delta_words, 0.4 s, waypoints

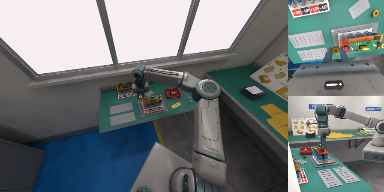R -27 563 468, -1 100 0, 98 1 19, 25. Base. Head 32 50. Camera 695, 0 76 65, 100 0 0

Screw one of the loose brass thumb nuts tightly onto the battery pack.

R right 54 up 40 away 2 ccw 30 close 6 B500500500
